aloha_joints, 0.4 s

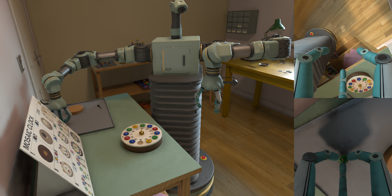R joints 87 77 -98 75 -116 94 -9, 425 -608 821, 0 0 -100, -93 37 0, 23, tips 0 -20 132, 17 10 133, -17 9 132. L joints 103 45 -95 122 -114 108 68, 410 187 947, 0 0 -100, 90 44 0, 80, tips 0 48 147, 42 -24 147, -41 -24 146. Torso joints 298. Base. Camera 1308 112 1368, -89 -22 -39, -21 97 -6
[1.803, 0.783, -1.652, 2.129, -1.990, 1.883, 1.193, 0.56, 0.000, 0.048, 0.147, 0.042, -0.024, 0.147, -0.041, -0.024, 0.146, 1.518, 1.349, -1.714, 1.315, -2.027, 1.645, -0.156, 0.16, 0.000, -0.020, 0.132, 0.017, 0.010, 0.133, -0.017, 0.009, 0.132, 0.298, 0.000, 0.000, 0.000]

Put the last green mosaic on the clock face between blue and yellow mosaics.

[1.802, 0.783, -1.652, 2.128, -1.990, 1.882, 1.192, 0.56, 0.000, 0.048, 0.146, 0.041, -0.024, 0.147, -0.041, -0.023, 0.146, 1.589, 1.270, -1.665, 1.544, -2.126, 1.798, 0.146, 0.06, 0.000, -0.018, 0.131, 0.013, 0.008, 0.131, -0.013, 0.008, 0.130, 0.298, 0.000, 0.000, 0.000]
